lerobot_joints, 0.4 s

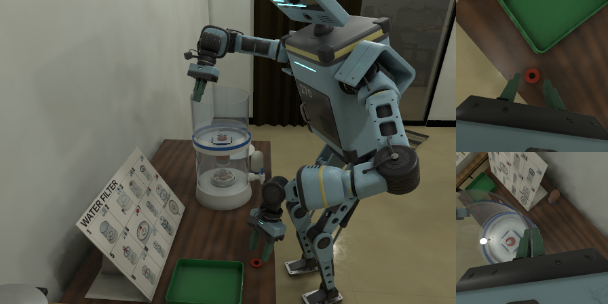R joints 121 31 -87 101 84 -73 -147, 551 -58 395, 37 29 -88, 63 -77 2, 5. L joints 57 63 -63 100 -132 64 61, 467 409 46, 26 9 -96, 34 -94 0, 47. Torso joints 450. Base. Camera 720 1090 761, -21 -86 -46, -97 25 -3
{"right_j1.pos": 121.1, "right_j2.pos": 31.0, "right_j3.pos": -86.8, "right_j4.pos": 101.2, "right_j5.pos": 84.1, "right_j6.pos": -72.8, "right_j7.pos": -147.1, "right_grip.pos": 4, "left_j1.pos": 57.0, "left_j2.pos": 63.1, "left_j3.pos": -62.7, "left_j4.pos": 100.5, "left_j5.pos": -131.6, "left_j6.pos": 63.6, "left_j7.pos": 61.1, "left_grip.pos": 43, "t1.pos": 450.1, "forward.pos": 0.0, "left.pos": 0.0, "turn_left.pos": 0.0}

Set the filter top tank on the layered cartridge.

{"right_j1.pos": 120.2, "right_j2.pos": 32.0, "right_j3.pos": -86.3, "right_j4.pos": 101.5, "right_j5.pos": 85.1, "right_j6.pos": -72.0, "right_j7.pos": -147.4, "right_grip.pos": 1, "left_j1.pos": 57.0, "left_j2.pos": 63.1, "left_j3.pos": -62.7, "left_j4.pos": 100.6, "left_j5.pos": -131.7, "left_j6.pos": 63.6, "left_j7.pos": 61.2, "left_grip.pos": 43, "t1.pos": 450.3, "forward.pos": 0.0, "left.pos": 0.0, "turn_left.pos": 0.0}
